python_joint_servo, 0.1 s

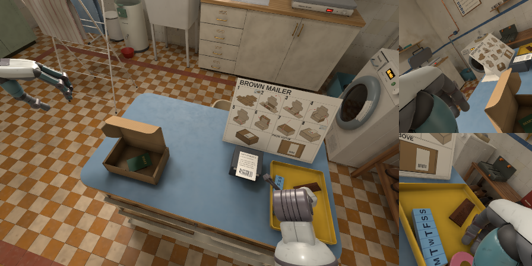R joints 48 34 -19 100 3 -97 66, 748 -417 24, 2 -3 -100, 60 -80 3, 72, tips 21 0 153, 29 96 155, 6 88 155. L joints 66 65 -23 95 102 -66 -31, 738 421 320, 18 -24 -95, -67 68 -30, 56, tips 21 -20 153, 30 -96 155, 6 -97 155. Torso joints 468. Base. Camera 441 -116 730, 60 14 -79, 28 -96 5
right.servo_j([0.838, 0.595, -0.327, 1.739, 0.053, -1.693, 1.158])
right.gripper.move(0.072)
right.move_thumb(0.021, 0.000, 0.153)
right.move_index(0.029, 0.096, 0.155)
right.move_middle(0.006, 0.088, 0.155)
left.servo_j([1.159, 1.141, -0.396, 1.655, 1.775, -1.152, -0.538])
left.gripper.move(0.056)
left.move_thumb(0.021, -0.020, 0.153)
left.move_index(0.030, -0.096, 0.155)
left.move_middle(0.006, -0.097, 0.155)
torso.move(0.468)
base.move(0.000, 0.000, 0.000)

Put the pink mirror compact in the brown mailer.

right.servo_j([0.834, 0.595, -0.335, 1.738, 0.037, -1.685, 1.166])
right.gripper.move(0.066)
right.move_thumb(0.022, 0.002, 0.153)
right.move_index(0.029, 0.091, 0.155)
right.move_middle(0.006, 0.083, 0.155)
left.servo_j([1.162, 1.139, -0.398, 1.654, 1.773, -1.154, -0.537])
left.gripper.move(0.057)
left.move_thumb(0.021, -0.019, 0.153)
